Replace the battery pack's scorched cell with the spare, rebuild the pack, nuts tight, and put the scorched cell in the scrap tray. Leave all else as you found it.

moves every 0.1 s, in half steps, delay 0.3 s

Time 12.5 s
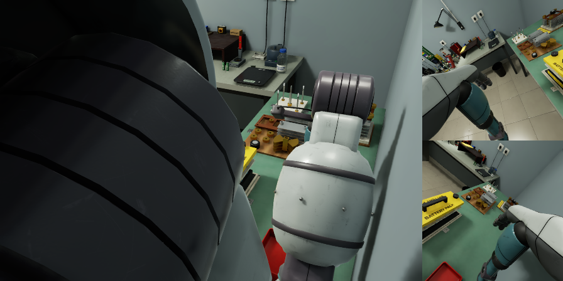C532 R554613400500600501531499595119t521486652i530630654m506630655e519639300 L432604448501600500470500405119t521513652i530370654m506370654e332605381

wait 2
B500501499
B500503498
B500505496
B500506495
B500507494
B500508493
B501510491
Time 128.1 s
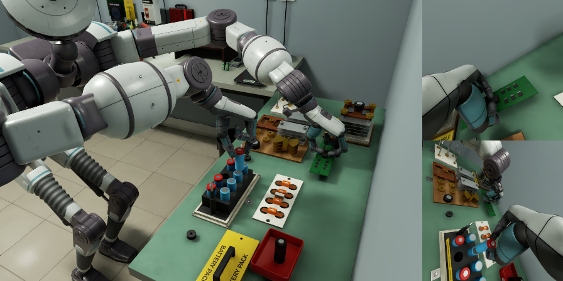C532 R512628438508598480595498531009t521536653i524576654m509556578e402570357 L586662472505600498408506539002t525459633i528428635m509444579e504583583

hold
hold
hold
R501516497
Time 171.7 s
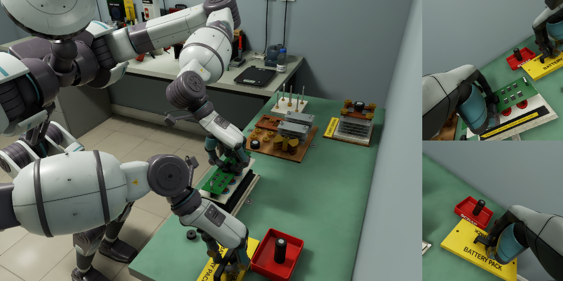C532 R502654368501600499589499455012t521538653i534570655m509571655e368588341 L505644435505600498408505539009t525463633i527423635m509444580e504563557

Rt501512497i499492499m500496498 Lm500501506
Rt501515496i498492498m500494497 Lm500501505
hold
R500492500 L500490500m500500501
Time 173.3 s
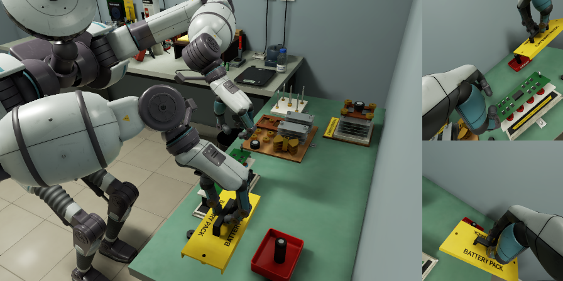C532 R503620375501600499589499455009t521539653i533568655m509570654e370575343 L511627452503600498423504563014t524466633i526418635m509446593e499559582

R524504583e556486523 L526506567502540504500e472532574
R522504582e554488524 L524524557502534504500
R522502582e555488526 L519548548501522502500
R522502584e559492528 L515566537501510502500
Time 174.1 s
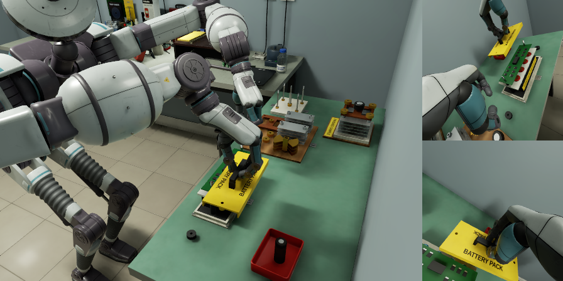C532 R512619409501600499589499455009t521539653i533568655m509570654e392569352 L521636478500600499456501590014t524466633i526418635m509446593e490573614

R514504561
R512500541
hold
hold
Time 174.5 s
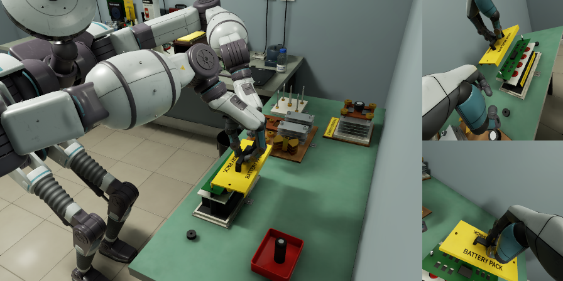C532 R516620425501600499589499455009t521539653i534568655m509570654e404567359 L521641478500600500456500590014t524466633i526418635m509446593e490575614

hold
hold
Lt500501501i499498503m500500501
Lt501507509i499489512m499498514
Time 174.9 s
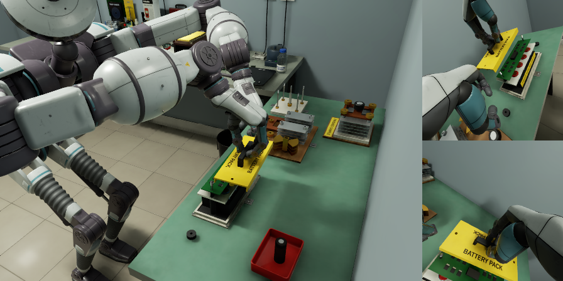C532 R518620428501600499589499455009t521539654i534568655m509570655e408566362 L521640478500600500456500590014t524466633i526418635m509446593e490575614

Lt501524519i501471519m498482542
R500498500 Lt499537518i504461515m499455556
Lt498536509i507467505m501429544
Lt497525500i507484499m502448519
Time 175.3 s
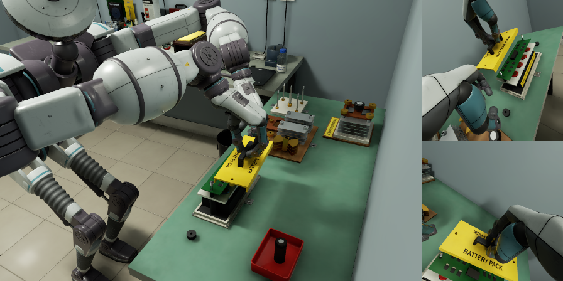C532 R518620428501600500589499455009t521539654i534568655m509570655e408566362 L521640478500600499456500590022t524470639i525410644m508446602e490575614

Li505495498m502468502
Lm501487500
hold
Lm500497500
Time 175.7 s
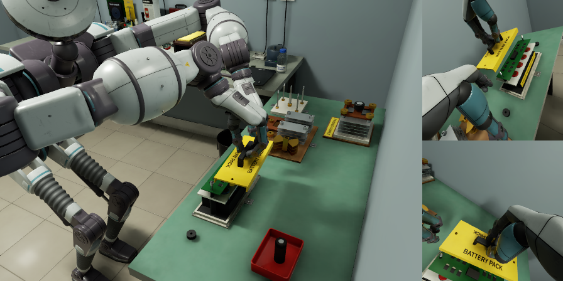C532 R518620428501600500589499455009t521539654i534568655m509570655e408566362 L521640478500600500456500590113t522511653i532375655m508379655e490575614

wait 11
Rt503514496i498491497m500495498
hold
hold
hold
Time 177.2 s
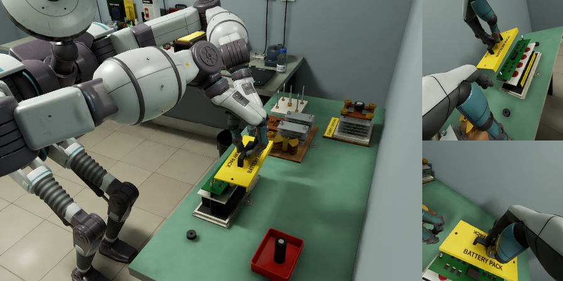C532 R518620428501600500589499455009t521539654i534568655m509570655e408566362 L521640478500600500456500590119t522513652i533376655m509370654e490575614

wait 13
Rt504514496i498491496m499495498
hold
hold
hold
hold
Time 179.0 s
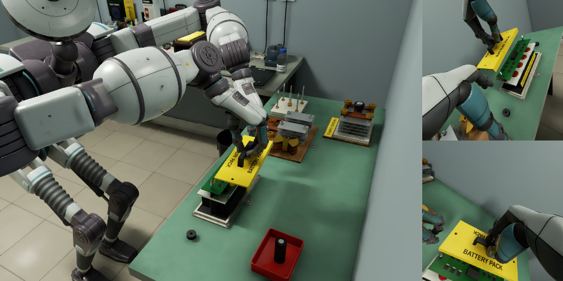C532 R518620428501600500589499455009t521539653i534568655m510570655e408566362 L521640478500600500456500590119t522513652i533376655m509370654e490575614

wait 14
R482500508501502497500 Lt500493501i500498499m500502500
R463498516500506496500 Lt500490501i500502499m500506500
R449498523500506496500 Lt500488501i500505499m500509500
R449498523500506496500e483490492 Lt500489500i500507499m500511500
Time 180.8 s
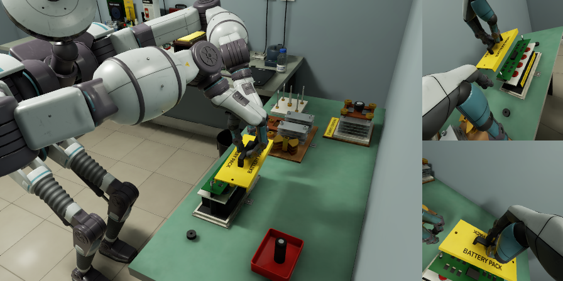C532 R518620428501600500589499455009t522540653i534568655m509570655e408566362 L521640478500600500456500590119t522513652i533376655m509370654e490575614

R458502519501506497500e487488495 Lt500489500i501508499m500511500
R471504513 Lt499489500i501509500m500511500
R484506507500502500500 Lt499489500i500510500m500511500
R495504502 Lt500488500i500510500m500511500
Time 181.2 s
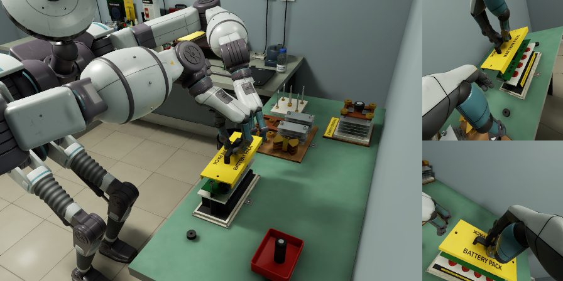C532 R508620433505600500587496451009t522540653i534568655m509570655e405566360 L521640478500600499456500590096t522498653i533383655m509381654e490575615

Lt500489500i500511500m500511500
Lt500490500i500511500m500511500
Lt500491500i500511500m500511500
Lt500492500i500511500m500511500
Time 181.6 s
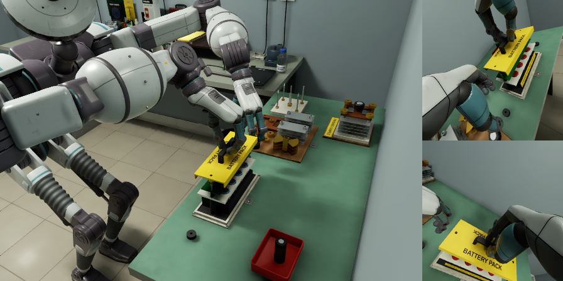C532 R505621434505600500586495449009t522540653i534568655m509570655e403565359 L521640478500600500456500590069t521485653i534395655m509395654e490575614

Lt500492500i500511500m500511500
Lt500493500i500505500m500505500
Lt500498500i500505500m500505500
Lt500498500m500503500
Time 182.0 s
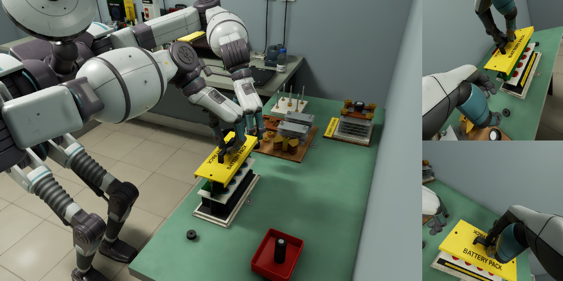C532 R505621434505600500586496449009t522540653i534568655m509570655e403565359 L521640478500600500456500590044t521474653i534409655m509409654e490575614

Lm500502500
R500500500498500501500 Lm500501500
R501502502495500504500t504513496i497490496 Lt500497500i500502500m500502500
R501504502494500505500 Lt500499500i500500499m500501500
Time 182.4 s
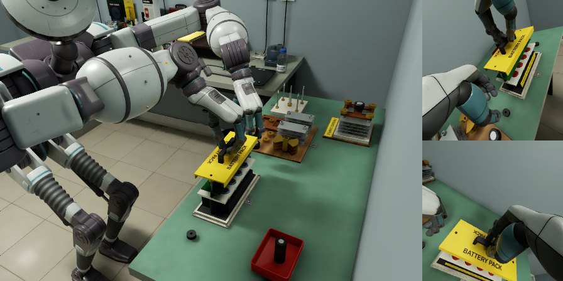C532 R505621434505600500586496449009t522540653i534568655m509570655e403565359 L521640478500600500456500590034t521470653i534416655m509415654e490575614

R503506501 Li500499500
R502506499 Li500499500
R501504497
R502502499
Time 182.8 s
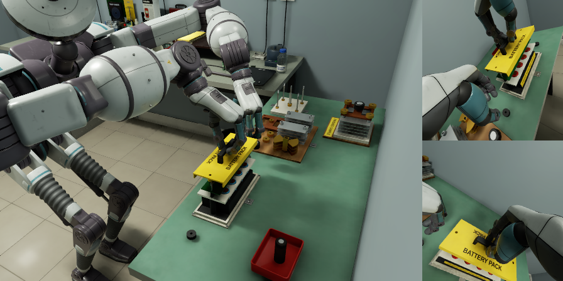C532 R505622434503600497586496450009t522539653i534568655m509570655e405564361 L521640478500600500456500590030t521468653i534417654m509416654e490575614

R498502501
R497502503
R498502501
R502502499
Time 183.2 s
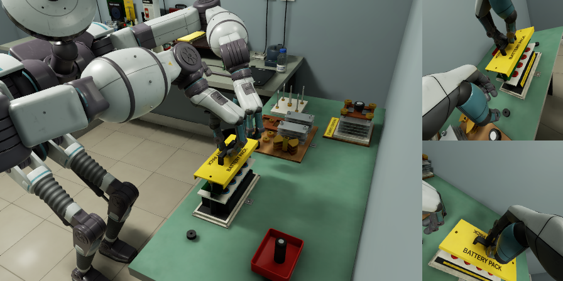C532 R506623434503600497586496450009t522539653i534568655m509570655e405565361 L521640478500600500456500590031t521468653i534416655m509416654e490575614

hold
R500502500
hold
hold
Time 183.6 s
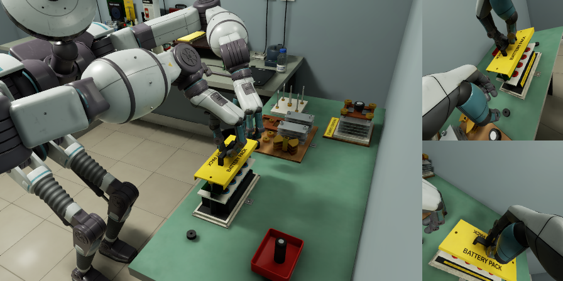C532 R505623434503600497586496450009t522539653i534568655m509570655e406565361 L521640478500600500456500590031t521468653i534416655m509416654e490575614

hold
R500500500
R500504500
R500510500
R500512500
R500512500
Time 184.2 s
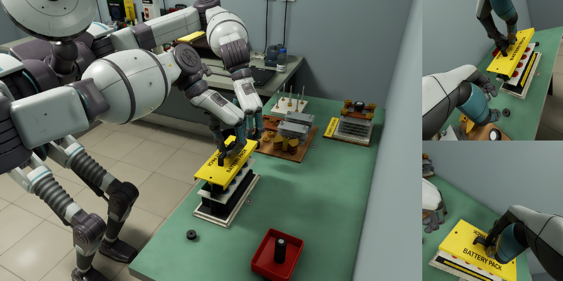C532 R505624434503600497586496450009t522539653i534568655m509570655e406566361 L521640478500600500456500590031t521468653i534416655m509416654e490575614

R500510500
R500512500t503513497
R500512500
R500512500
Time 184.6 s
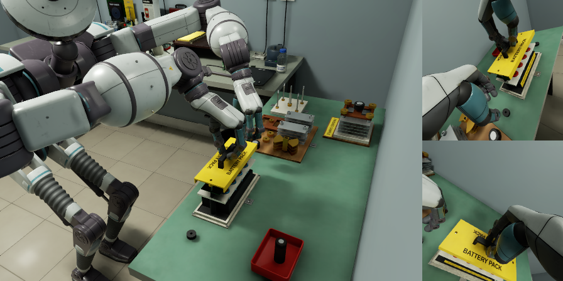C532 R505626434503600497586496450009t522539653i534568655m509570655e406567360 L521640478500600500456500590031t521468653i534416655m509416654e490575614

hold
R500504500
R500504500
R498506501
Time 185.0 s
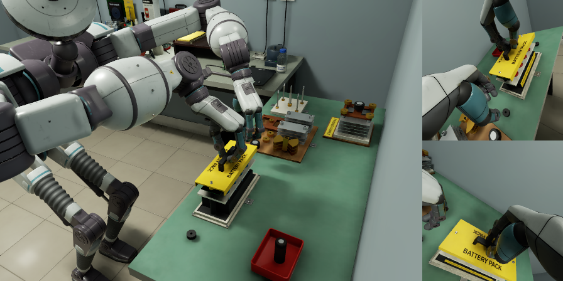C532 R505628434503600497586496450009t522539653i534568654m509570655e406568360 L521640478500600500456500590031t521468653i534416655m509416654e490575614

hold
R500502500
hold
hold
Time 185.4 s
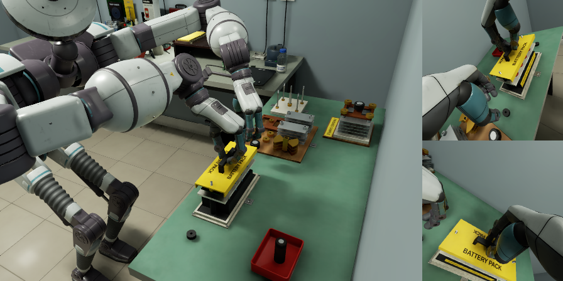C532 R505629434503600497586496450009t521539653i534568654m509570655e406569360 L521640478500600499456500590031t521468653i534416655m509416654e490575614

hold
Rt502512497i498492497m500497498
Rt501505499i499497499m500499499
Rt500499500i500501500m500501500
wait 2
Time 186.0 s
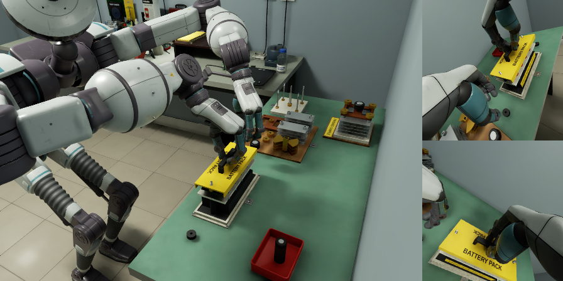C532 R505630434503600497586496450009t521539653i533568655m509570655e406569360 L521640478500600500456500590031t521468653i534416655m509416654e490575614

Rt501499500i500501500m500501500
Rt501498500i500502500m500503500
Rt501494500i500508500m500508500
Rt500493500i500512500m500510500
Rt500496500i500510500
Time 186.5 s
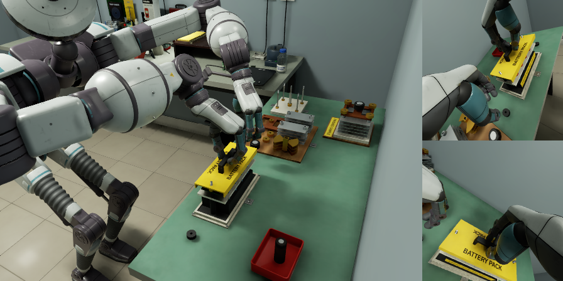C532 R505630434503600497586496450013t521537654i534570655m509571655e406569360 L521640478500600500456500590031t521468653i534416655m509416654e490575614

Rt499500500
Rt500503500
hold
R500484500t500498500i500504500m500504500e496484502
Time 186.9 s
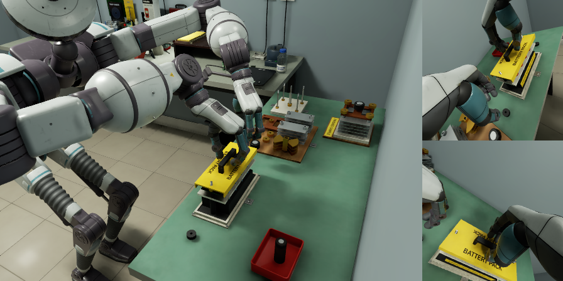C532 R505630434503600497586496450030t522531654i534581655m509581655e406569360 L521640478500600499456500590031t521468653i534416655m509416654e490575614

R499464498t500496500i500505500m500505500e491476500
R492454488500494500500e475480489
R482462475501486502500e459492477
R468478453501476502500e428502458
R455490435503468501500
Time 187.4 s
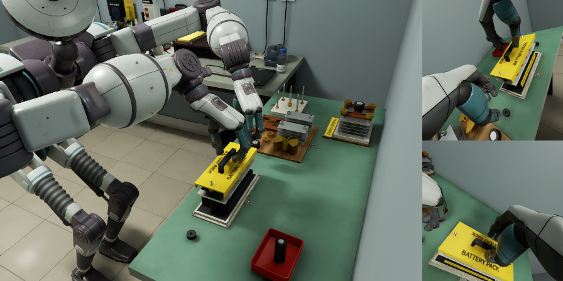C532 R505625434503600497586496450035t521530654i534586655m509586655e406567360 L521640478500600499456500590031t521468653i534416655m509416654e490575614

R449502424503462501500
R448504423503460501500
R449504424503462501500e386532455
R449502424503462503500e387526463
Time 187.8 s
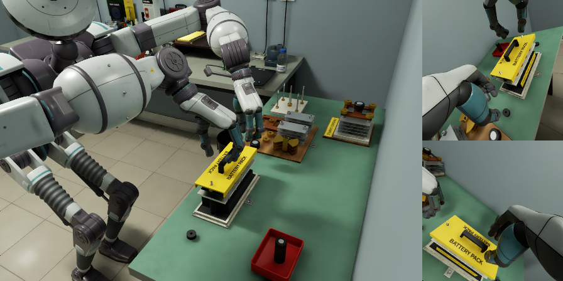C532 R498621424503600497594497466037t521529654i534587655m509587655e393567353 L521640478500600499456501590031t521468653i534416655m509416654e490575614

R450504428502460504500e397530470
R453506429501460502500e404528477
R459526437503466501500
R465550446503474503500 L500504500t500501500i500499500m500499500
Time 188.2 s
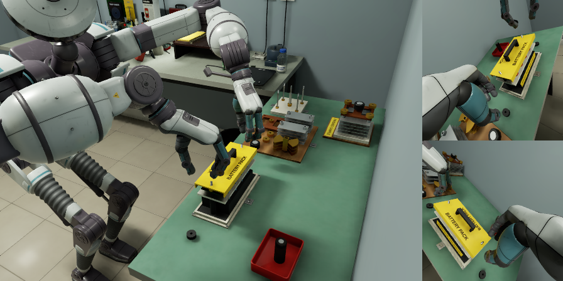C532 R488622409502600499600498494037t521529654i534587655m509587655e369574343 L521641478500600499456500590031t521468653i534416655m509416654e490576615

R478576466501484502500 L502518499t500503500i500497500m500497500
R490598483e480534496 L502538499
R498610495e497536497 L501558502
R499606498e502530499 L501562502
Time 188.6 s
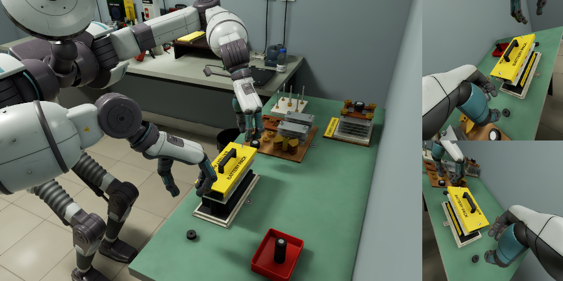C532 R479628397501600500599499516037t521529654i534587655m509587655e353580340 L521641478500600499456501590032t521468653i534416655m509416654e490575614

R498592501 L501564502
R503558501 L501544497
R498536501 L498534501
R500512500
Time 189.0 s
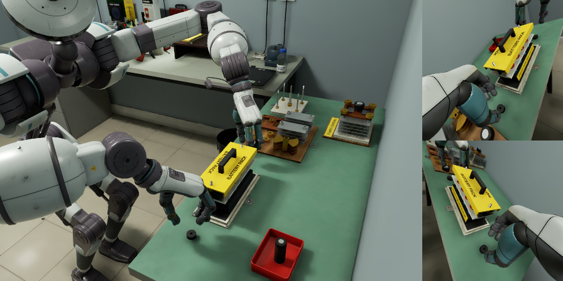C532 R479650396501600500599500517037t521529654i534587655m509587655e350588339 L521652478500600500456500590037t521471653i534413655m509413654e491579614

R500500500
L498500501
hold
R502512499 L503514501
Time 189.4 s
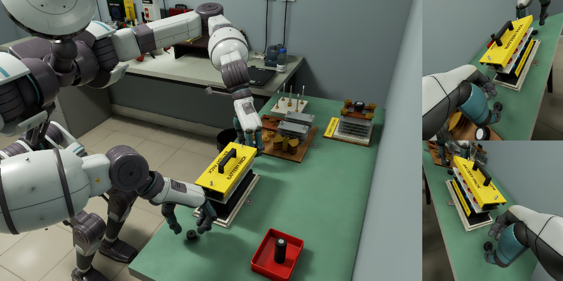C532 R479656396501600500599499517037t521529654i534587655m509587655e351591339 L521657478500600500456500590037t521471653i534413655m509413654e491581613

R504526498 L503526501
R503532497 L503532501
R501526497 L500526500
R500514500 L500516500
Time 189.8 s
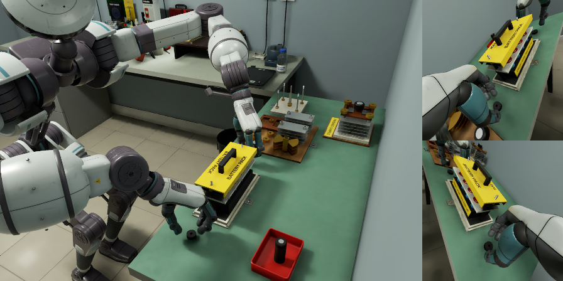C532 R479657396501600500599499517037t521529654i534587655m509587655e351591339 L521659478500600500456500590037t521471653i534413655m509413654e491582613

hold
hold
hold
Rt500506500i500497500m500496500 Lt500496500i500503500m500503500
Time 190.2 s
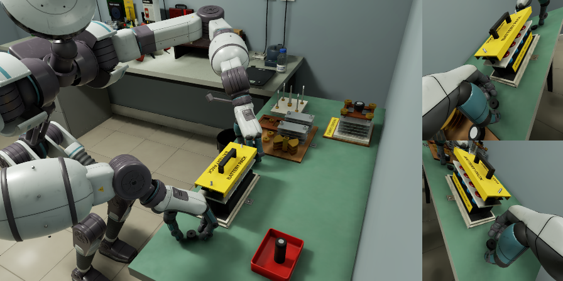C532 R479662395501600500599499517037t521529654i534587655m509587655e352593339 L521663478500600500456500590037t521471653i534413655m509413654e492584613

Rt500508500i500493500m500493500 Lt500493500i500506500m500506500
Ri500490500m500490500 Lt500490500i500509500m500509500
R500502500t500507500i500494500m500494500 Lt500495500i500505500m500505500
Rt500506500i500494500m500494500 Lt500496500i500505500m500505500
Rt500503499i500499499m500498499 Lt500499500i500502500m500501500
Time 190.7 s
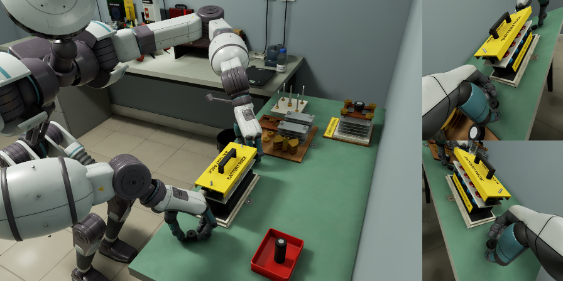C532 R479662395501600500599499517027t521534654i534582655m509582655e352593339 L521663478500600500456500590028t521466653i534417655m509418654e492584613

Rt501507498i500496499m500496499 Lt501497499m500502499
Rt501510497i499495499m499495498 Lt501492498i499503499m500503499
Rt501512497i499494499 Lt501490497i499504498m500504498
Rm500495498
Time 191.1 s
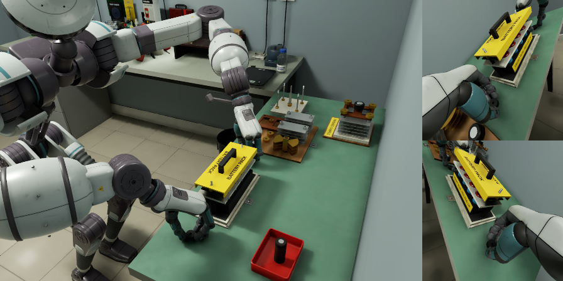C532 R479662395501600500599499517018t521537654i534577654m509576655e352593339 L521663478500600499456500590020t521462654i534422655m509422655e492584613

R500496500m500495498 L500494500t501491498i499506499m500505499
R500482500 L500482500m500505499
R500462500 L500462500
R500442500e496474500 L500442500e496474506
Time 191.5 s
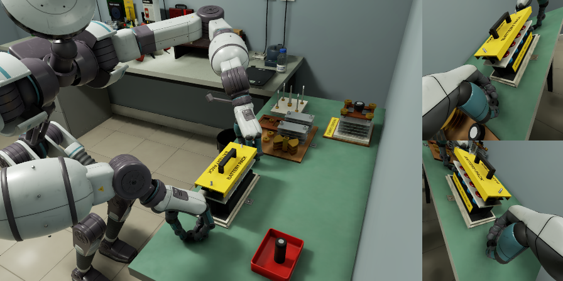C532 R479662395501600500599499517015t521539653i534575655m509575654e352593339 L521663478500600500456500590017t522460653i534422654m509423654e492584613

R500422500e496468500 L500424500e491466504
R500406500e496468502 L500408500e489462505
R501396502e501466502 L499398498e493466503
R507396506e508462503 L499396492e495462498
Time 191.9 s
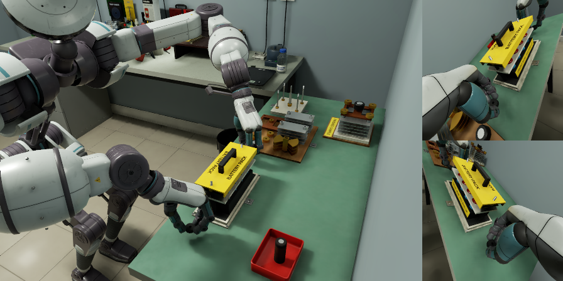C532 R479653395501600500599499517015t522539653i534575655m509575654e351591339 L521655478500600499456501590017t521461653i533423655m509424654e491582614

R515412515e523466507 L495414480e502460484
R528444529e543474507 L493442459
R543472542e559480509 L491472441
R550496548e568486511 L491496432
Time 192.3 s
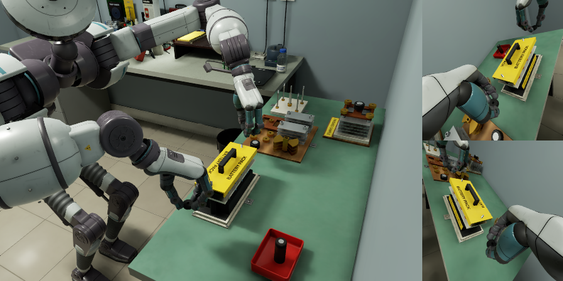C532 R480633396501600500599499517015t522539653i534575655m509575654e351584339 L521634477500600499456501590017t521461653i533423655m509424654e490574614

R549506546e567488512 L492506433
R540508541 L493508444
R529504531 L493504459
L495504480
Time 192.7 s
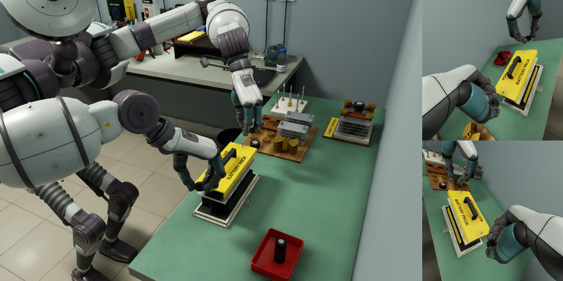C532 R488628404501600500599500517015t522539653i534575655m509575654e362579341 L519629466500600500456500590017t521461653i533423655m509424654e493568605

R502500505
hold
L499498503499502498500
hold
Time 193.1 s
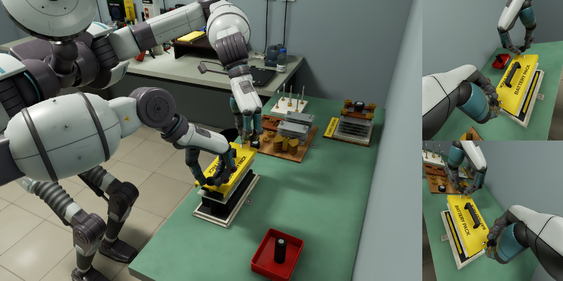C532 R493629409501600499599499517015t522539653i534575655m509575654e370578343 L518630459500600500456500590017t521461653i533423655m509424654e497567597

L500500500
hold
R501500502 L498500496
R501502506 L496500495
